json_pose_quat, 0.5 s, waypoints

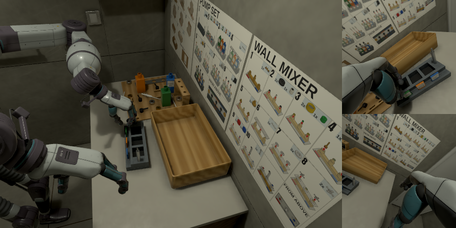R 612 -354 1211, 1 0 -100, 100 0 1, 119, tips 21 -14 152, 30 130 154, 6 130 154. L 647 73 1000, 3 0 -100, -100 -4 -3, 14, tips 21 -41 153, 33 -75 154, 9 -75 155. Camera 765 -637 1711, 10 72 -69, 99 -11 2
{"right": {"position": [0.612, -0.354, 1.211], "rotation": [0.002, 0.707, 0.707, 0.003], "gripper": 0.119, "thumb": [0.021, -0.014, 0.152], "index": [0.030, 0.130, 0.154], "middle": [0.006, 0.130, 0.154]}, "left": {"position": [0.647, 0.073, 1.000], "rotation": [0.010, -0.721, 0.693, -0.013], "gripper": 0.014, "thumb": [0.021, -0.041, 0.153], "index": [0.033, -0.075, 0.154], "middle": [0.009, -0.075, 0.155]}}

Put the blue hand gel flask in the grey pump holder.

{"right": {"position": [0.613, -0.354, 1.210], "rotation": [0.001, 0.707, 0.708, 0.003], "middle": [0.006, 0.130, 0.155]}, "left": {"position": [0.646, 0.073, 1.005], "rotation": [0.009, -0.721, 0.693, -0.011], "gripper": 0.015, "thumb": [0.021, -0.038, 0.154], "index": [0.033, -0.079, 0.156], "middle": [0.009, -0.073, 0.153]}}
